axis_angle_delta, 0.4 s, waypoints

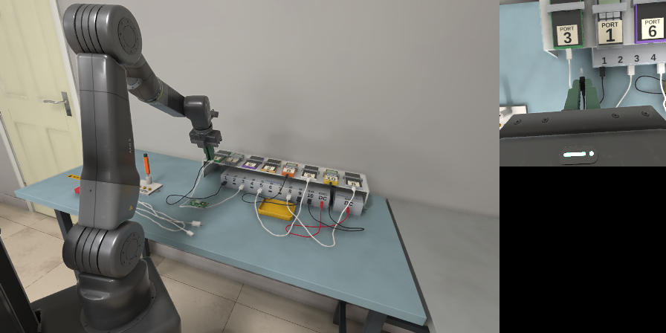R 479 298 152, 32 23 -92, 57 -82 0, 8. Base. Camera 44 -508 505, 57 72 -40, 80 -60 5

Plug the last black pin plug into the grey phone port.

position: 3.9 -4.1 -3.3; rotation: -0.46 0.10 -0.88 1.1; gripper: 0.0
base: 0.0 0.0 0.0
